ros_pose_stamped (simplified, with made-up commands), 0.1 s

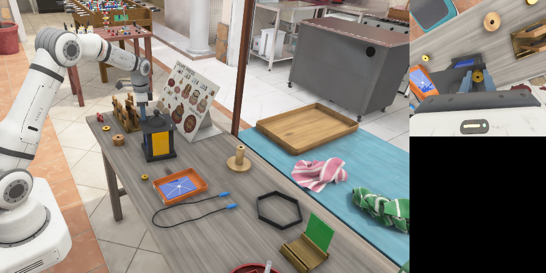R 603 263 170, 0 0 -100, 40 92 -1, 24. Camera 122 -787 810, 52 66 -55, 80 -60 4
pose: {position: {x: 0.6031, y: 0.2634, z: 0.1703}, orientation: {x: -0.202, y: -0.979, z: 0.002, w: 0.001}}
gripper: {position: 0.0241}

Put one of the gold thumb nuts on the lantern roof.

pose: {position: {x: 0.6032, y: 0.2635, z: 0.1701}, orientation: {x: -0.437, y: -0.900, z: 0.003, w: -0.003}}
gripper: {position: 0.0001}
